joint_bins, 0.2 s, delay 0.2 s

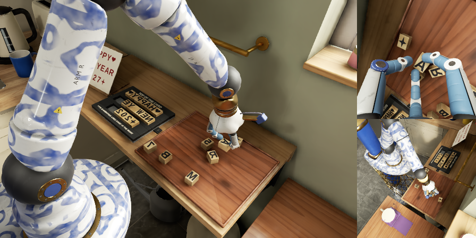R joints 2 23 -17 117 31 24 136, 529 -107 74, 34 1 -94, -94 -1 -34, 24, tips 0 -16 145, 20 8 146, -20 9 147. Torso joints 583. Base. Camera 20 -359 605, 57 51 -65, 69 -72 4

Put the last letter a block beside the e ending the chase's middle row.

122 125 127 129 122 131 129 18 128 128 128 128 128 128 128 128 128 128 128 128 128
